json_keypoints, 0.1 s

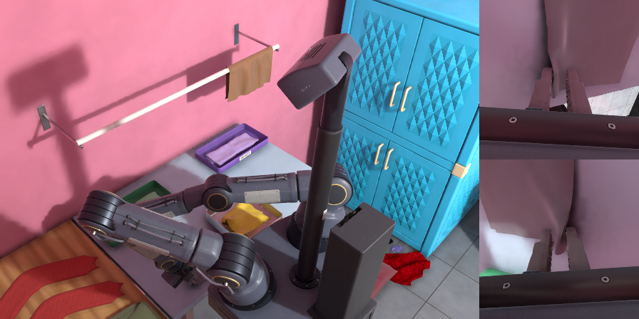R 495 166 25, 0 -41 -91, -1 91 -41, 16. L 298 164 25, 0 -40 -92, 1 -92 40, 16. Base. Camera -486 721 1351, 54 -53 -65, -69 -72 2
{"right": {"points": [493.9, 214.8, 135.2, 494.7, 149.6, 32.8, 494.4, 182.6, 18.2]}, "left": {"points": [298.2, 212.2, 134.9, 298.4, 147.4, 32.3, 298.2, 180.3, 17.8]}, "base": [0.0, 0.0, 0.000]}

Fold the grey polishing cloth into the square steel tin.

{"right": {"points": [494.7, 221.3, 139.3, 495.3, 160.3, 34.4, 495.0, 193.8, 21.1]}, "left": {"points": [298.0, 218.4, 139.5, 298.1, 157.8, 34.3, 297.9, 191.4, 21.2]}, "base": [-0.3, 0.0, 0.000]}
